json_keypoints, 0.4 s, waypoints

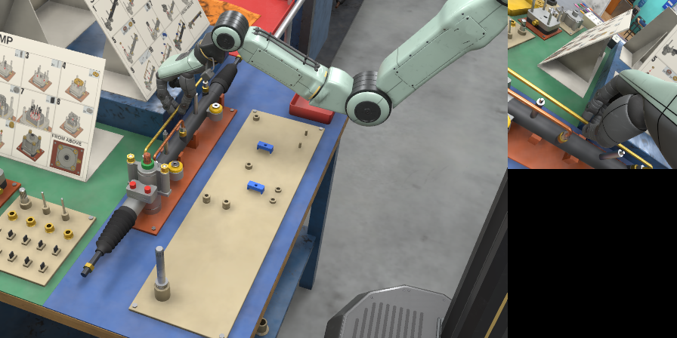R 747 46 1047, 0 0 -100, 100 -9 0, 2, tips 19 45 149, 31 67 150, 8 67 150, -14 49 74. Camera 276 1249 2034, 16 -72 -68, -96 -26 5
{"arm": {"points": [747.1, 45.7, 1167.2, 736.0, 46.9, 1047.2, 758.4, 45.0, 1047.2], "thumb": [19.2, 45.4, 148.5], "index": [30.8, 67.0, 149.7], "middle": [8.3, 67.0, 150.2], "ring": [-13.5, 48.5, 74.5]}}

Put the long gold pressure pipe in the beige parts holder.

{"arm": {"points": [747.6, 46.1, 1182.6, 737.8, 47.2, 1062.6, 757.7, 45.5, 1062.6], "thumb": [20.4, 56.0, 145.2], "index": [29.9, 62.9, 148.2], "middle": [8.1, 61.2, 148.0], "ring": [-13.5, 49.7, 70.1]}}
